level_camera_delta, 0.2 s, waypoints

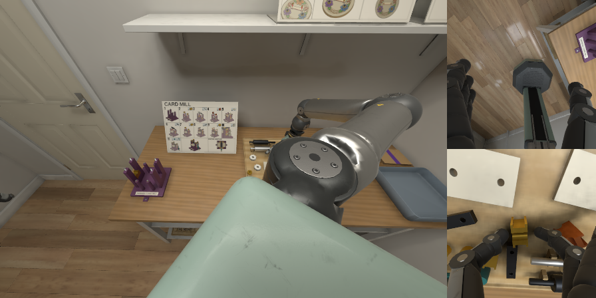R 355 669 554, -3 100 0, -98 -3 -20, 34, tips 0 -27 145, 23 101 131, 0 25 147, -23 103 129. L -551 328 85, 0 100 0, 59 0 81, 126, tips 0 76 145, 23 -74 147, 0 -74 147, -23 -74 147. Base. Head -54 48. Camera 701, 0 75 67, 100 0 0

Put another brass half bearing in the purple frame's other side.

R500501500500500500501t500500500i500502498m500500500r500500500 L500500500500500500500 B500500500
